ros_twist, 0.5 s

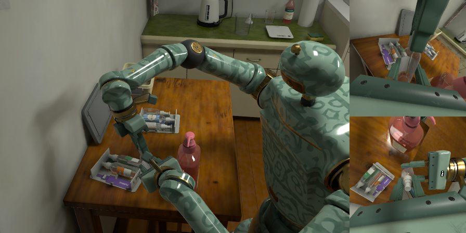R 600 -92 982, -27 18 -94, -34 90 27, 24. L 583 -85 918, 19 -88 -44, -93 -31 21, 36. Base. Camera 687 585 1618, -21 -77 -60, -97 25 1

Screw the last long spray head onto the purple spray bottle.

right_twist: {linear: {x: -0.001, y: -0.001, z: 0.000}, angular: {x: 0.41, y: -0.28, z: 1.41}}
right_gripper: {position: 0.039}
left_twist: {linear: {x: 0.000, y: 0.000, z: 0.000}, angular: {x: 0.00, y: 0.00, z: 0.00}}
left_gripper: {position: 0.032}
cmd_vel: {linear: {x: 0.000, y: 0.000}, angular: {z: 0.000}}
